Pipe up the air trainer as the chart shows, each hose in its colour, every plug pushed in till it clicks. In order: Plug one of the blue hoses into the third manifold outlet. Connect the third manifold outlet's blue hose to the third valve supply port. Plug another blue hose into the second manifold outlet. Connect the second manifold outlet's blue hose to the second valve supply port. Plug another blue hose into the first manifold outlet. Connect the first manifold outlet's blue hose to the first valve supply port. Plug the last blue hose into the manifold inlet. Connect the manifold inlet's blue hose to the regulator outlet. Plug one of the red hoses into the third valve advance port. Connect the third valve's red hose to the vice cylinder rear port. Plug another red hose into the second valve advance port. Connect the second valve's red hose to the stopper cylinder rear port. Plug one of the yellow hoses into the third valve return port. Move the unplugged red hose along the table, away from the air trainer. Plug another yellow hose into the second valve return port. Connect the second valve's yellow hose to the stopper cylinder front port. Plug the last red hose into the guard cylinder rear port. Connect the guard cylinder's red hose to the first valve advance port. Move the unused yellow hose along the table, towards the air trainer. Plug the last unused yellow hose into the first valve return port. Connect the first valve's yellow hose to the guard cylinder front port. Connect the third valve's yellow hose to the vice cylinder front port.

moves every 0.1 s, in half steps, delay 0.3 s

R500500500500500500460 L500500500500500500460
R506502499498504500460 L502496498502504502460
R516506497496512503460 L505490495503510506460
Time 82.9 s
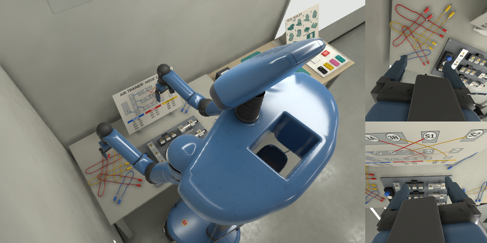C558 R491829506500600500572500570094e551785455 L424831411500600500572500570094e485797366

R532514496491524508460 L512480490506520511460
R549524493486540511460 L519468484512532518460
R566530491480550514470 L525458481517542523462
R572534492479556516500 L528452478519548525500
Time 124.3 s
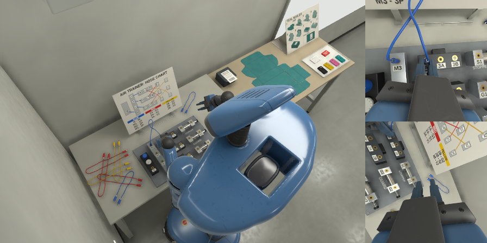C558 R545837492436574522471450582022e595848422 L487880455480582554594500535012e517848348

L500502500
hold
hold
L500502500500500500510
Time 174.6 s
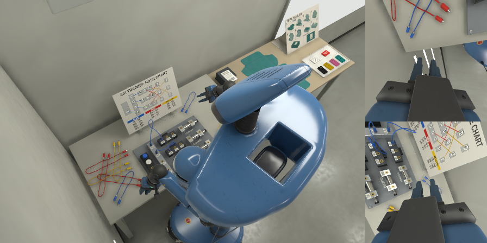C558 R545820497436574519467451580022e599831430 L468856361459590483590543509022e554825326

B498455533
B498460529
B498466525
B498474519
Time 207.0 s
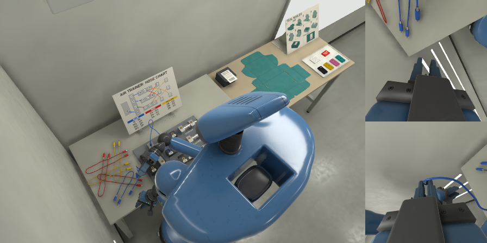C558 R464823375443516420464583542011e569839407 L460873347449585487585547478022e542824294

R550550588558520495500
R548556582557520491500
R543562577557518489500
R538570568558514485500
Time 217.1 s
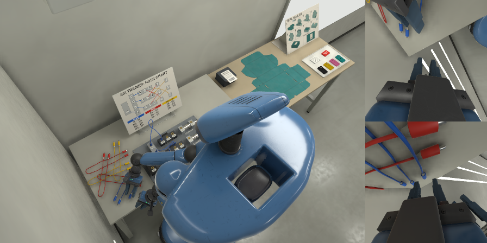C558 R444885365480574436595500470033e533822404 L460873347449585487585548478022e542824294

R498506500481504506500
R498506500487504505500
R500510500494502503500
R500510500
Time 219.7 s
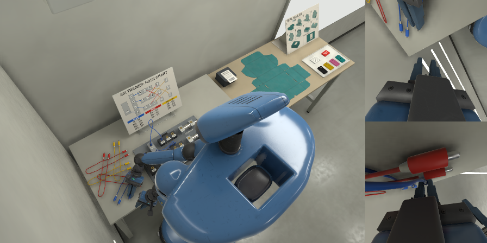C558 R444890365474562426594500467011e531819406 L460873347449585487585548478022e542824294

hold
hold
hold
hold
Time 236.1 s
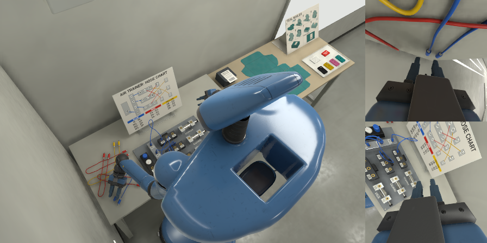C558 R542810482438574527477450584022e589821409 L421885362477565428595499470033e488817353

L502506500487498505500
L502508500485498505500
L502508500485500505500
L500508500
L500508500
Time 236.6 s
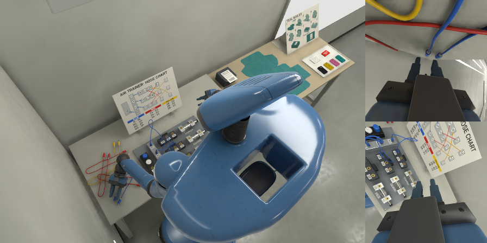C558 R543810482438574527477450584022e589821409 L421885362476561424595500470024e486816355

L502510498
L502510498
L500510500
L500510502
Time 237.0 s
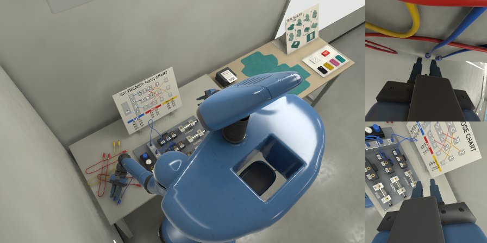C558 R542810482438574527477450584022e589821409 L421887362475555420595500470024e484814359

L500506502
L500502500
hold
L500500498500500500476
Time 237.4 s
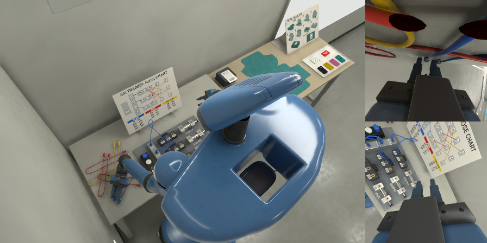C558 R543810482438574527477450584022e589821409 L421890362475555420595500470024e482813360

hold
hold
hold
hold
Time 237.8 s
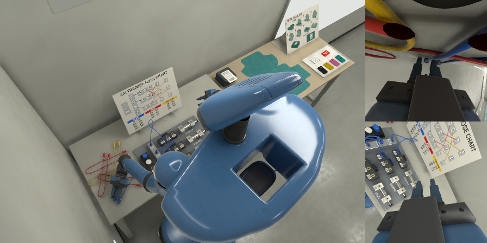C558 R543810482438574527477450584022e589821409 L421890362475555420595500470024e482813361

hold
hold
hold
L502492500
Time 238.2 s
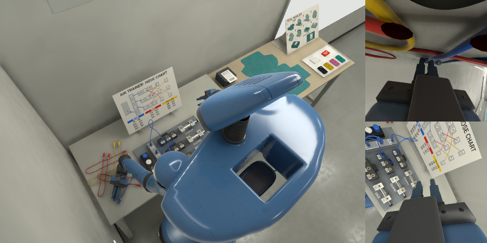C558 R542810482438574527477450584022e589821409 L421890362475555420595500470012e482813360

L502484500
L504470499
L506458501500500502500
L512450500509502506500
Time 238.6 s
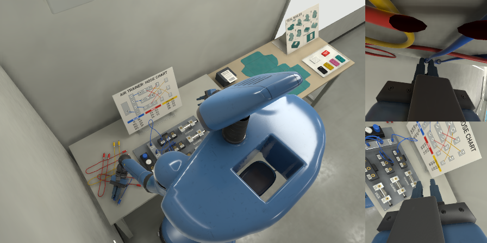C558 R542810482438574527477450584022e589821409 L422889361475555420595500470012e483814360

L515448501518506509500
L521446504527510511500
L528446507533512514500
L540448509537512511500
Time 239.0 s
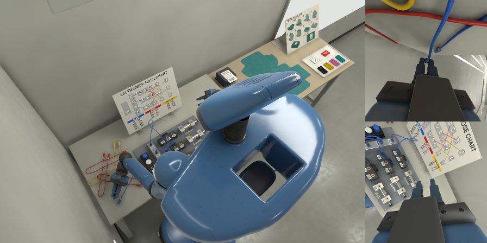C558 R542810482438574527477450584022e589821409 L423880362473559424595504469011e489817353

L551454511540512507500
L561462513539514501500
L570468513537516493500
L574476514536516487500
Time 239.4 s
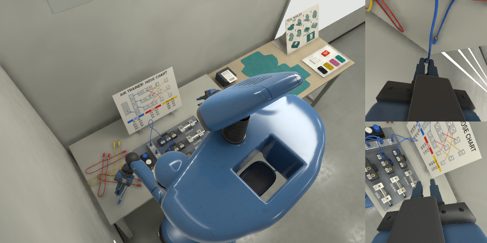C558 R543810482438574527477450584022e589821409 L431868363461573444591521464012e504821338

L579482517535516483500
L583486521535516479500
L584486525534516475500
L585486529533516471500
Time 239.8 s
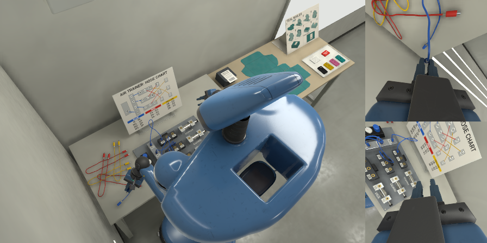C558 R543810482438574527477450584022e589821409 L446862366461588472588526460012e517820322

L585484530532514467500
L584482537532514465500
L582478543534514463500
L577476550536512463500
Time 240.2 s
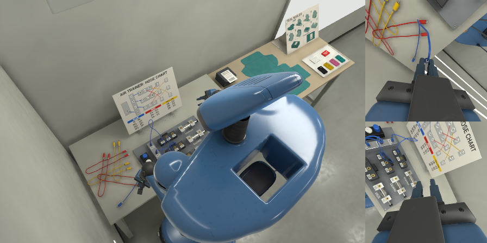C558 R543810482438574527477450584022e589821409 L465858372477597499587520456012e525817311

L572476557538510462500
L565480563534510465500
L559490564529514470500
L552508561524516475500
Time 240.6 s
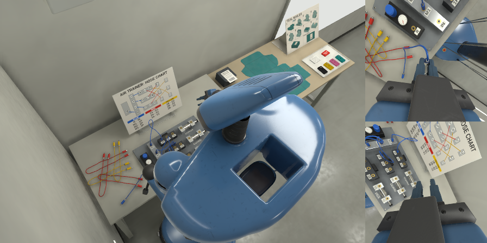C558 R543810482438574527477450584022e589821409 L482853381504597524587509451012e530815308

L543528555519518480500
L531546547513518485500
L519560537509512492500
L511566526503506495500
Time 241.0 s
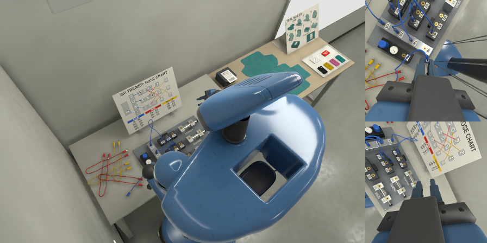C558 R543810482438574527477450584022e589821409 L495853394527587540582501443012e528815309

L506566519
L501556514
L500542508
L499528504
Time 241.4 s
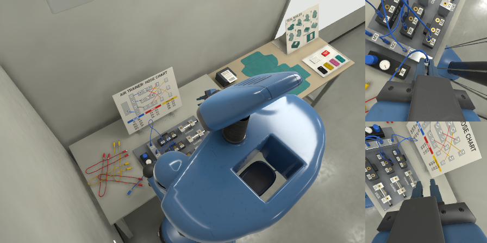C558 R542810482438574527477450584022e589821409 L499866402536584542577499436012e524817311

L500516502
L500508502
hold
hold
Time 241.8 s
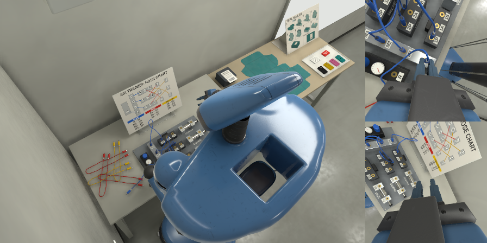C558 R542810482438574527477450584022e589821409 L498875403535584542577500436012e522817312

hold
hold
L498504502504500499500
L498510502506500497500
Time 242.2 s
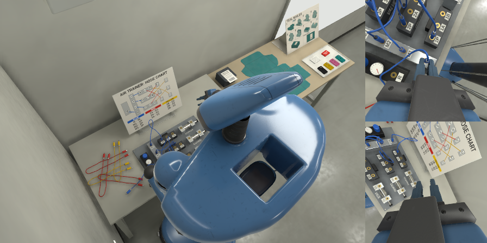C558 R543810482438574527477450584022e589821409 L499875403535584542577500436012e522818313

L500512500
L500514500
L500514500
L500512500
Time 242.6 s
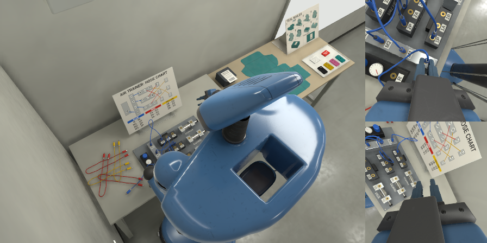C558 R543810482438574527477450584022e589821409 L498877404537582544577500436012e522818313

hold
hold
hold
L500514498
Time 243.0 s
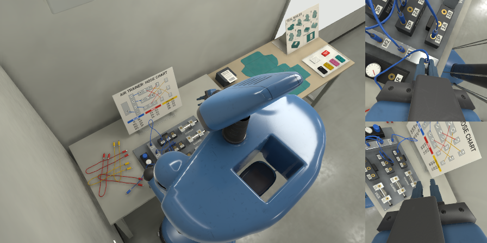C558 R543810482438574527477450584022e589821409 L498879404537582544577500436012e522818313

L501522496
L501524496
L501526496
L500510498
L500500498
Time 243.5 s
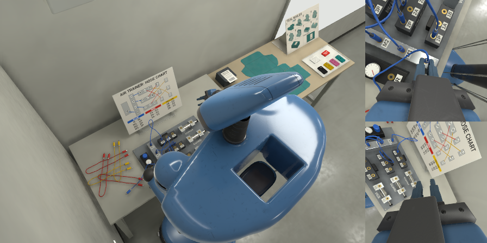C558 R543810482438574527477450584022e589821409 L498880404537581545577501436012e522818314

hold
L500498498
hold
hold
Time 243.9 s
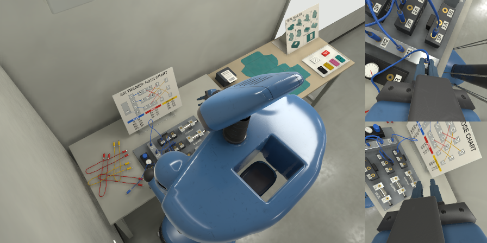C558 R543810482438574527477450584022e589821409 L498881404537582545577500436012e522818314

L500498498500500500511
hold
hold
hold
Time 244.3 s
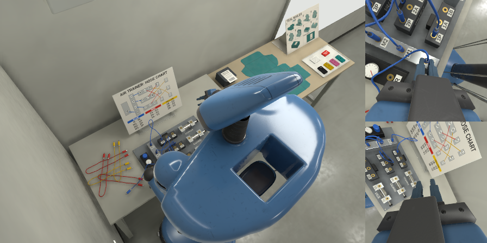C558 R543810482438574527477450584022e589821409 L498881404537582544577500436012e522818313

hold
hold
hold
L497492496498500500500
L492480489496500503500
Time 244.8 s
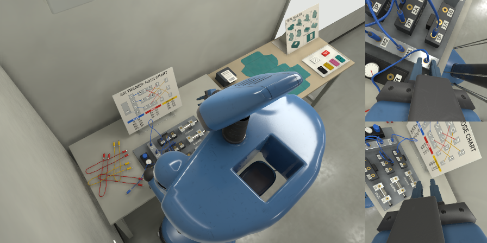C558 R542810482438574527477450584022e589821409 L498880404537582544577500436023e522818313

L482464481490500510500
L476448472479500518500
L476432470468500526500
L476424472461500530500
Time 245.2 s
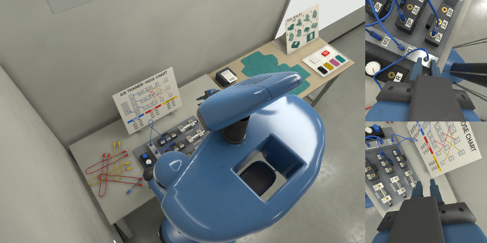C558 R542810482438574527477450584022e589821409 L498878403536583543577500436023e523818313

L480424479468500524500
L485432487479500518500
L481458487482500514500
L471488485482502512500
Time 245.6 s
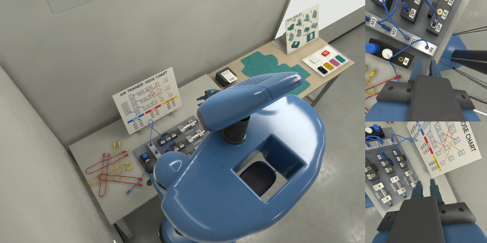C558 R543810482438574527477450584022e589821409 L492864396519595524577500436023e519818313

L446516476475502519500
L422534466467500529500
L404542457458500535500
L395544453455502539500
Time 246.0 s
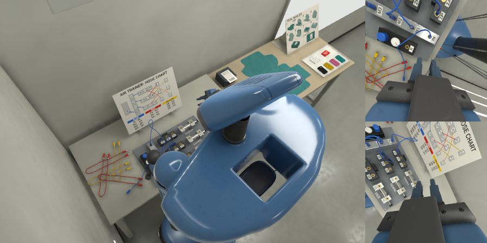C558 R543810482438574527477450584022e589821409 L487855393508599509577500436023e515819318

L393544451453502542500
L395542453453502542511
L400540458455502539500
L411540462460502534500
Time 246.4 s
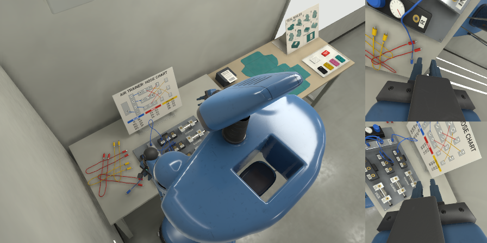C558 R543810482438574527477450584022e589821409 L468864384484597480576500436023e512821325

L435542472472502526500
L460544483483502518500
L482544493
L496538499498500502500
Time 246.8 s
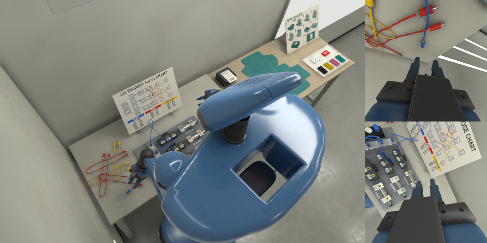C558 R543810482438574527477450584022e589821409 L446873375459577451576499435034e508821333

L500524500
L500514500
hold
hold
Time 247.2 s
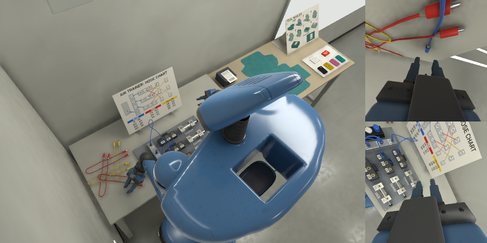C558 R542810482438574527477450584022e589821409 L441882373453569445576500435034e506821337

hold
L502500500498500500490
L500504500493500505500
L498506498490500510500
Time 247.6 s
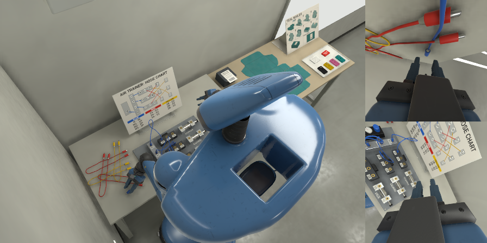C558 R542810482438574527477450584022e589821409 L441884373453569445576500435034e506821338

L498506498486500513500
L500506500486500513500
L500506500488500510500
L500508498491500506500
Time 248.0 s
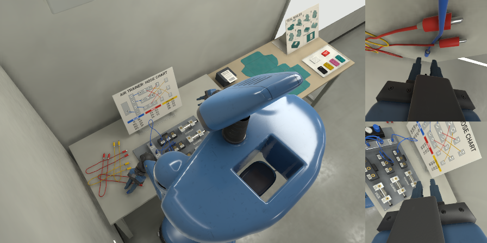C558 R543810482438574527477450584022e589821409 L440885372449563441576500435024e505821339

L500510498496500503500
L500512500
L500512500
L500510500
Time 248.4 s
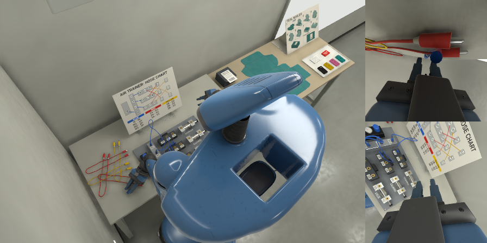C558 R543810482438574527477450584022e589821409 L440887372445555436576500435024e503820344

L500510500
L500508500
hold
hold
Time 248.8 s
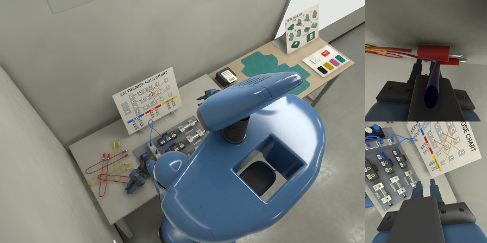C558 R543810482438574527477450584022e589821409 L440889372445555436576500435024e502820345

L500498500500500500476
hold
hold
hold
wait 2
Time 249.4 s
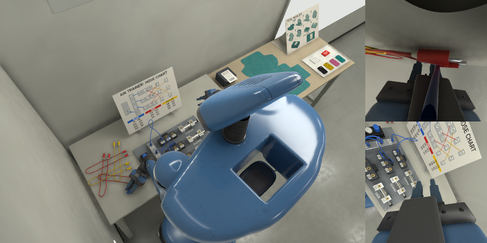C558 R543810482438574527477450584022e589821409 L440890372445555437576500435024e502820346

hold
hold
hold
L502492498
L503484493
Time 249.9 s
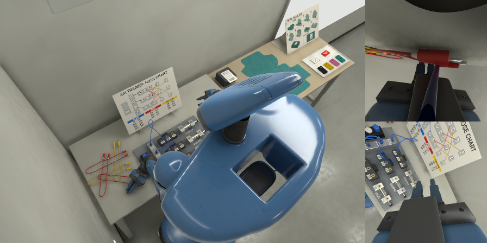C558 R543810482438574527477450584022e589821409 L440890372445555437576500435011e502820346

L506470487
L508458478502498500500
L510450469512496498500
L513446461524492497500
